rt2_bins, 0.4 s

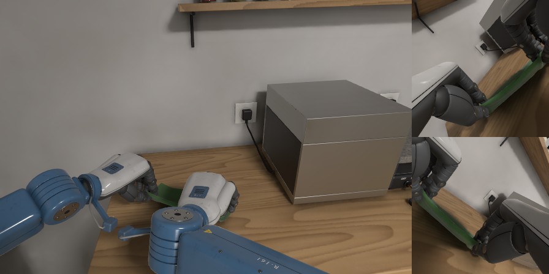R 614 155 43, 48 14 -87, 78 38 49, 0, tips 20 57 177, 30 73 179, 6 72 177, -18 70 172, -39 73 155. L 570 336 43, 47 15 -87, -87 -7 -49, 0, tips 21 -56 178, 31 -74 179, 5 -71 178, -18 -70 173, -39 -72 155. Camera 217 -167 521, 69 56 -46, 62 -78 -3

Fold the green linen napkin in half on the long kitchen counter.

0 119 125 122 128 127 128 255 128 128 128 128 128 128 128 128 128 128 128 128 128 128 128 120 125 122 129 127 128 255 128 128 128 128 128 128 128 128 128 128 128 128 128 128 128
